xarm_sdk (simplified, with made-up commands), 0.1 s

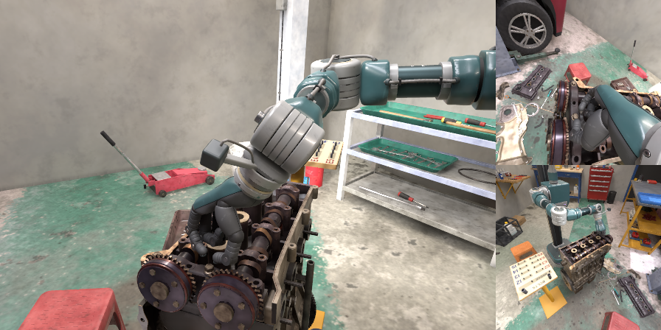R 526 185 777, -1 29 -96, 90 -42 -13, 9, tips 17 30 106, 18 65 108, 6 43 74, -10 40 66, -22 39 60. Base. Camera 340 568 1102, 30 -88 -37, -95 -32 1
arm.set_servo_cartesian([526.3, 184.6, 776.7, -172.2, -14.9, 63.0])
arm.set_gripper_position(84)
arm.move_thumb(17.5, 29.6, 106.5)
arm.move_index(17.5, 64.7, 107.5)
arm.move_middle(6.1, 43.4, 74.3)
arm.move_ring(-9.9, 40.2, 66.3)
arm.move_little(-21.6, 38.8, 59.8)
base.move(0.0, 0.0, 0.0)

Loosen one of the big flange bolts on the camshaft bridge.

arm.set_servo_cartesian([528.4, 184.9, 767.4, -172.2, -14.8, 63.0])
arm.set_gripper_position(83)
arm.move_thumb(17.4, 29.7, 106.3)
arm.move_index(17.4, 65.1, 107.7)
arm.move_middle(6.1, 43.5, 74.8)
arm.move_ring(-10.0, 40.3, 66.0)
arm.move_little(-21.4, 38.9, 59.7)
